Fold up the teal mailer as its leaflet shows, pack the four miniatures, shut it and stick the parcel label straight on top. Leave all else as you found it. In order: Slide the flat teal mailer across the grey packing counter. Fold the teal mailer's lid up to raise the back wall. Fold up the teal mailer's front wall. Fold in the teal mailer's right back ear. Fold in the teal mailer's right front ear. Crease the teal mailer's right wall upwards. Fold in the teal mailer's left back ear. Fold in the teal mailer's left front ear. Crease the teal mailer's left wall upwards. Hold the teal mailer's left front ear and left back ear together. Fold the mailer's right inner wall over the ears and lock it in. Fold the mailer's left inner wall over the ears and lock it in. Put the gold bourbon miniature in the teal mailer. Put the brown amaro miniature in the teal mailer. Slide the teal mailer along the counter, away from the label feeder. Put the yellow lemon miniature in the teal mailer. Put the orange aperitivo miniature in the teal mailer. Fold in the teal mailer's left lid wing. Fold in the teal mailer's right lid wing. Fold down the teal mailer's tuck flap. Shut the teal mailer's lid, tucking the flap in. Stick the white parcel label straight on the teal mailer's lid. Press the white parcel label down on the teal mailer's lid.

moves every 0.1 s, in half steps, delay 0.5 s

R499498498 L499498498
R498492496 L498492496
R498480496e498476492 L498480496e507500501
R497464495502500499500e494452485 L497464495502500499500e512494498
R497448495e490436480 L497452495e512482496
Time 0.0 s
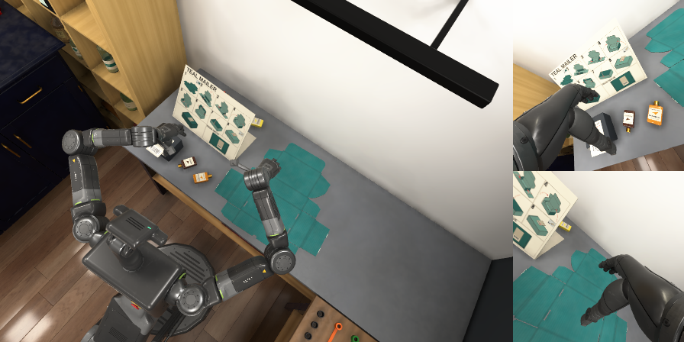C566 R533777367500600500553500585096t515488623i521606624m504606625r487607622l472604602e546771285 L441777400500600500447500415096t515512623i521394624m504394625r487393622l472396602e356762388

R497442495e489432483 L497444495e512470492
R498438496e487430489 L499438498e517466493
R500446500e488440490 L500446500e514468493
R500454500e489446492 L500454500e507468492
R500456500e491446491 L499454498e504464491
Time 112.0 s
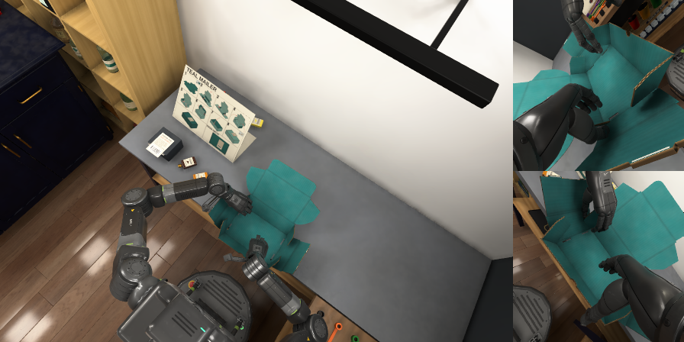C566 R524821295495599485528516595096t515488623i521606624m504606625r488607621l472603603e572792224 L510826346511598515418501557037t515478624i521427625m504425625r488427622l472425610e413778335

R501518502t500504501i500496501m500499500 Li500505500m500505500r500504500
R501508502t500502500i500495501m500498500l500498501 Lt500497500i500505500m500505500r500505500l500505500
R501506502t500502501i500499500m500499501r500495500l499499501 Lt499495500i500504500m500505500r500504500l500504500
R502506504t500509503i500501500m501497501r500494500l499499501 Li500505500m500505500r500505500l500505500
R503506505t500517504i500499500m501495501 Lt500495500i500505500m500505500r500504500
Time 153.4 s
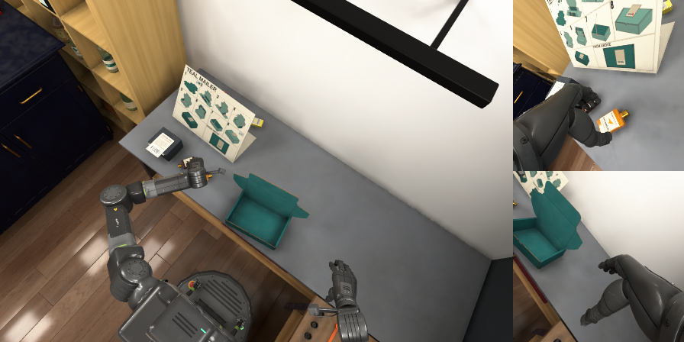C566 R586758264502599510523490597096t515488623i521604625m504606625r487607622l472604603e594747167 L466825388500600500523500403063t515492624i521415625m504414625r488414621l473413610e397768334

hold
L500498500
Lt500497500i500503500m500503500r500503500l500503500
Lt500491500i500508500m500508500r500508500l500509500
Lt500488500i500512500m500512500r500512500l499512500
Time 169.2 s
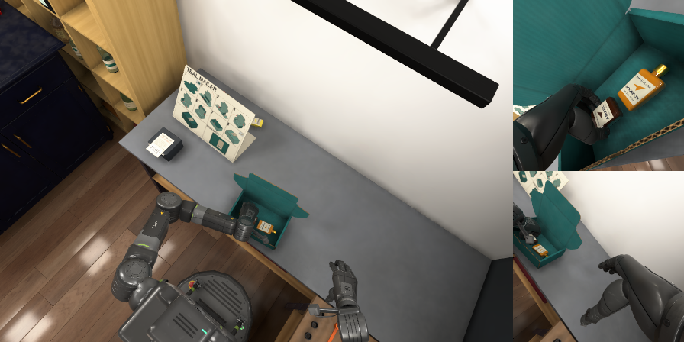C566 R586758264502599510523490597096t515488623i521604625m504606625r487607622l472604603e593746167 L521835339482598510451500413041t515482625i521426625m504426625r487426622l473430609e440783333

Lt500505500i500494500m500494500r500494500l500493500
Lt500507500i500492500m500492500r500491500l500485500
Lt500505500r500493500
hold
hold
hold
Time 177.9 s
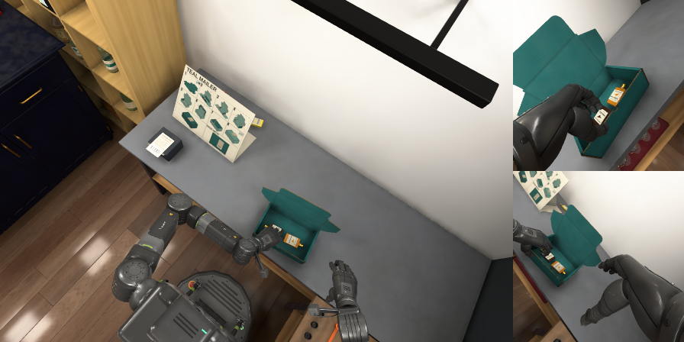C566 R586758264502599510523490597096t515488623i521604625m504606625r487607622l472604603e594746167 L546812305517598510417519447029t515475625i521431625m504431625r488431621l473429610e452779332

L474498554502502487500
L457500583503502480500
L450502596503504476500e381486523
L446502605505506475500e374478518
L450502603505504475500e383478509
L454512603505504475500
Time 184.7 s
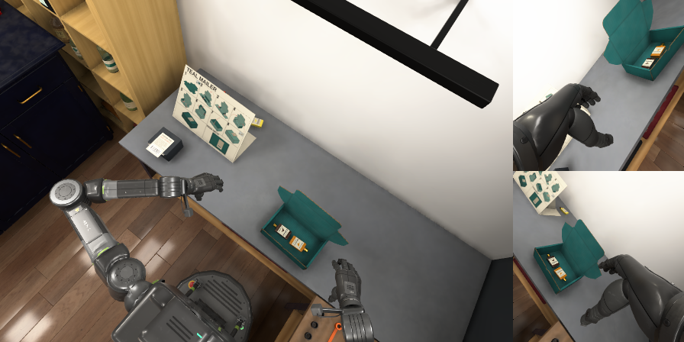C566 R586750264502599510523490597096t515488623i521604625m504606625r487607622l472604603e594743169 L480782348510599504411511455073t515497625i521409626m504409626r488409621l472408608e375734326

B514517537
B517521546
B521526554
B524529561
B526532568
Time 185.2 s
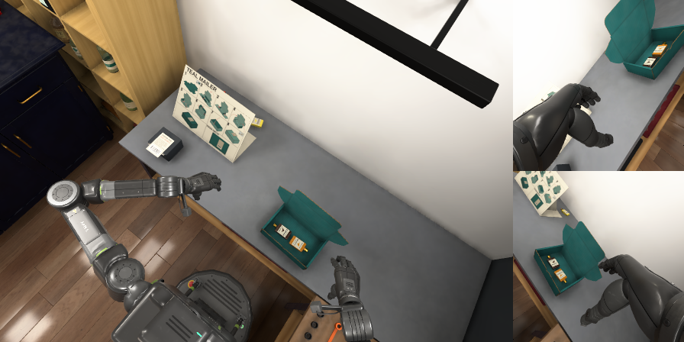C566 R585750270502599511520489597096t515488623i521604625m504606625r487607622l472604603e595743179 L476782350510599505413511452073t515497625i521409626m504409626r488409621l472408608e370734326

B527534573
B528537579
B530539582
L496500500500500500500 B530540583
B531541585
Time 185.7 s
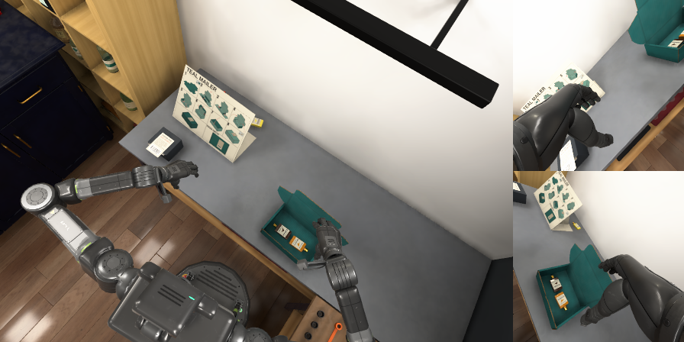C566 R570750306500599511501489599096t515488623i521604625m504606625r487607622l472604603e598743221 L448782365509599507423511437073t515497625i521409626m504409626r488409621l472408608e348734320

B530540584
B531540585
B530539582
B529536577
B527534573
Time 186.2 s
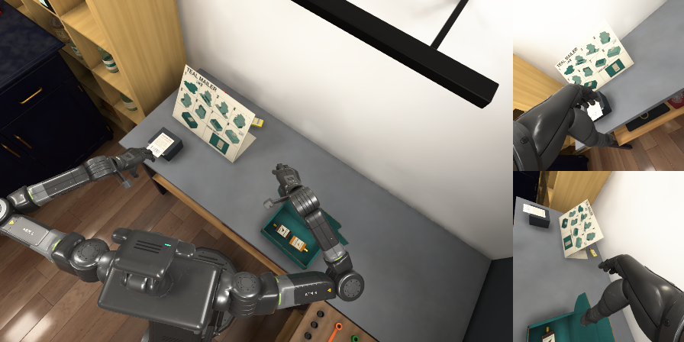C566 R540750351497599510475490596096t515488623i521604625m504606625r487607622l472604603e590743270 L407782376506599508442511419073t515497625i521409626m504409626r488409621l472408608e324734308

B524531566
B522528559
L503496496 B520524552
L504496498 B517520544
B513516535
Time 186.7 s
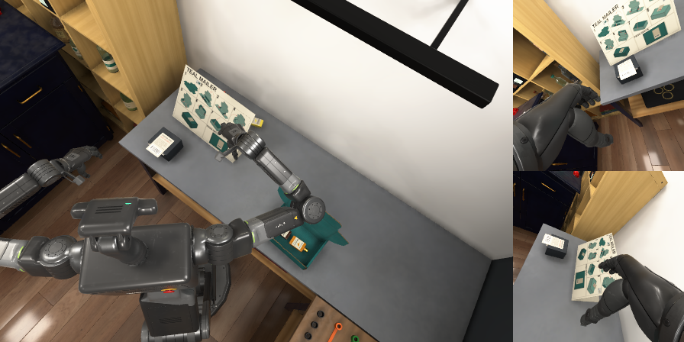C566 R492750390495599509448490585096t515488623i521604625m504606625r487607622l472604603e564743328 L358783375504599510469511406073t515497625i521409626m504409626r488409621l472408608e299734285

B510512525
B506507516
hold
hold
hold
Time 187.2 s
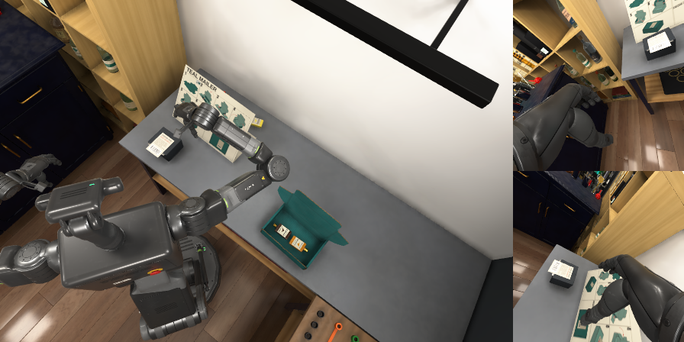C566 R453750408493599507432490572096t515488623i521604625m504606625r487607622l472604603e537743362 L325783365502599510489511401073t515497625i521409626m504409626r488409621l472408608e286734266

hold
hold
hold
hold
hold
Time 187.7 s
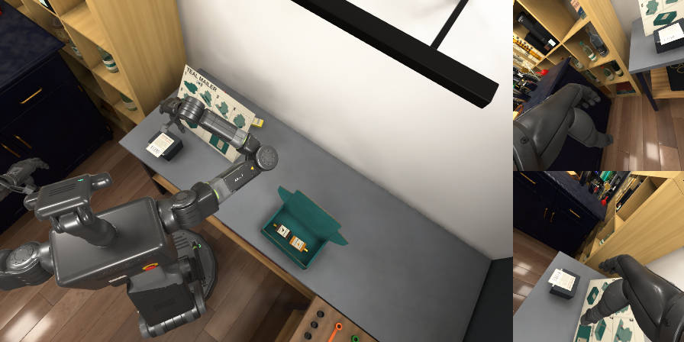C566 R443750411493599507428490569096t515488623i521604625m504606625r487607622l472604603e529743369 L317783362501599511494511401073t515497625i521409626m504409626r488409621l472408608e283734260

hold
R523502515504496498500
R549508533506494495500
R577512548509490491500
R590514557511488490500
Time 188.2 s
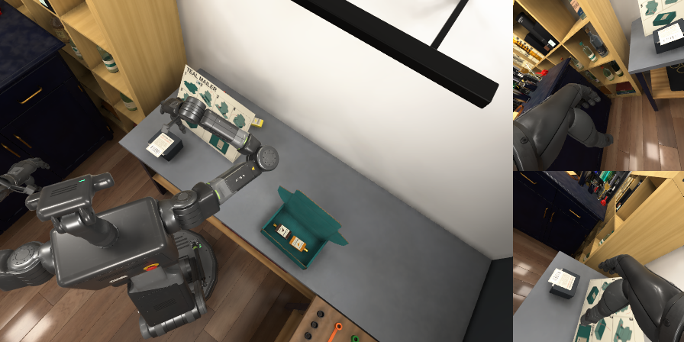C566 R443750411493599507428490569096t515488623i521604625m504606625r487607622l472604603e529743369 L317782362501599511494511401073t515497625i521409626m504409626r488409621l472408608e283734260

R598516564512488489500
R597516565512488489500
R596516563512488489500
R596516563512486489500
R596516563512486489500
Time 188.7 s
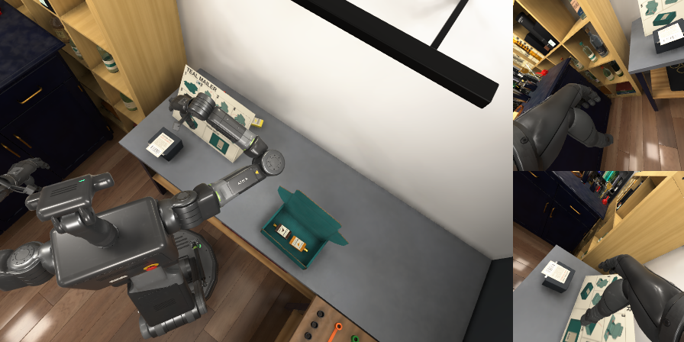C566 R454752418496599511424490564096t515488623i521604625m504606625r487607622l472604603e534740363 L317782362501599511494511401073t515497625i521409626m504409626r488409621l472408608e283734260

R597516565511486487500
R596516563511488487500
R596518563511488487500
R596518563514486488500
R597516565514486488500
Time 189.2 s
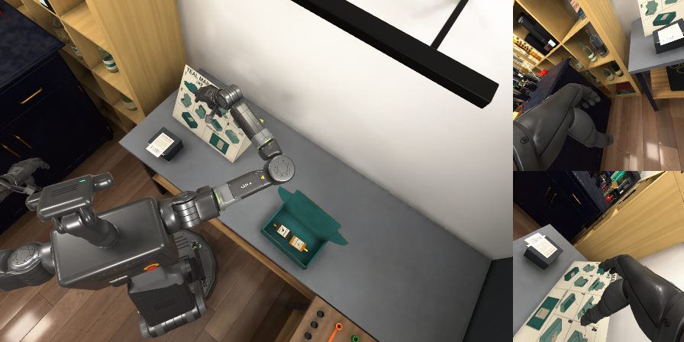C566 R478756434503598521417491554096t515488623i521604625m504606625r487607622l472604603e541730352 L318782361501599511494511401073t515497625i521409626m504409626r488409621l472408608e283734260

R596516563513486486500
R593516562511488487500
R589516560511488487500
R583514556511490487500
R570512547510490488500
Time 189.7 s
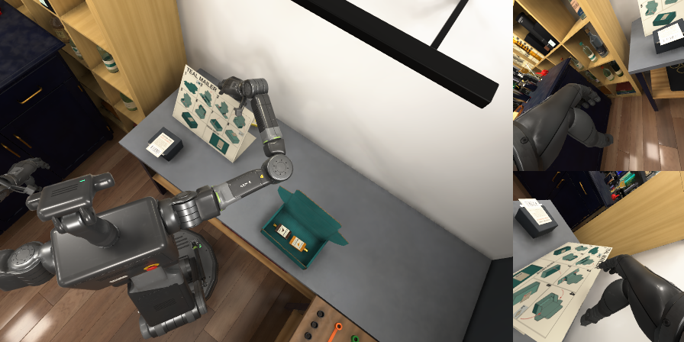C566 R505761452509594533410494543096t515488623i521604625m504606625r487607622l472604603e539736356 L318782362501599511494511401073t515497625i521409626m504409626r488409621l472408608e283734260

R552508536507492492500
R531502520
hold
hold
hold
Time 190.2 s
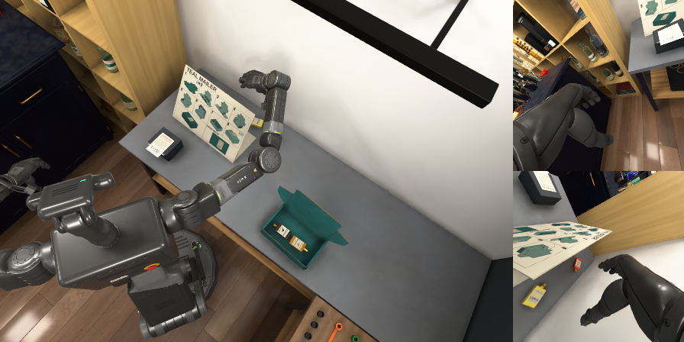C566 R527765467513589543406498533096t515488623i521604625m504606625r487607622l472604603e528742370 L318782362501599511494511401073t515497625i521409626m504409626r488409621l472408608e283734260

hold
R497496499
R497494499
hold
hold
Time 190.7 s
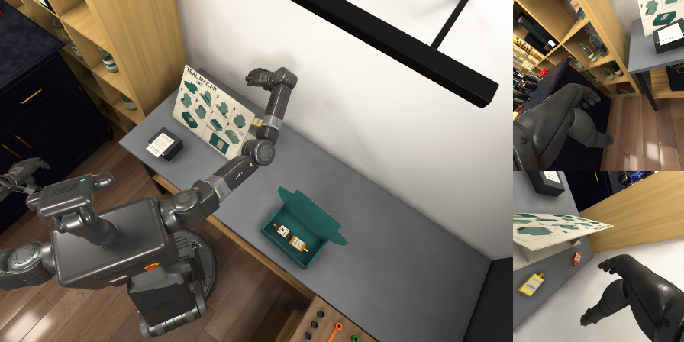C566 R531766470514589544405500531096t515488623i521604625m504606625r487607622l472604603e525741374 L318782362501599511494511401073t515497625i521409626m504409626r488409621l472408608e283734260

hold
R497498499
R497504499 L499504498
R497514499e500518500 L497516499e500520500
R499526498e498536501 L499528498e500538500
R499538498e497552504 L499540498e500552500
R497546499e497558504 L500546500e498554501
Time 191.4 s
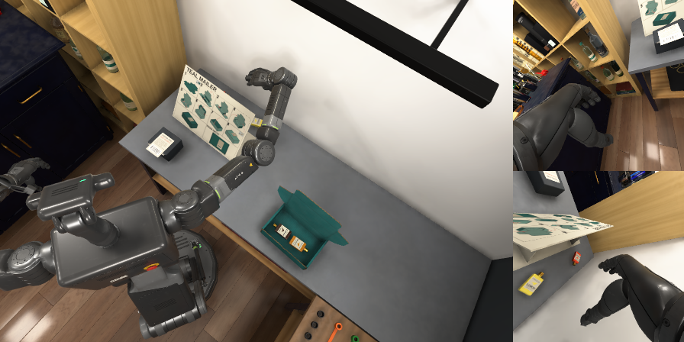C566 R531765470514588544405500531096t515488623i521604625m504606625r487607622l472604603e525740374 L318782362501599510494511401073t515497625i521409626m504409626r488409621l472408608e283734260

R497556499e497564504 L498558501e499558503
R497558499e499562503 L498558501e499556503
R497554499499500498500e499556503 L497554499e498552501
R497542499e501550502 L497544499e498544501
R497540499e502548504 L497542499e498542501
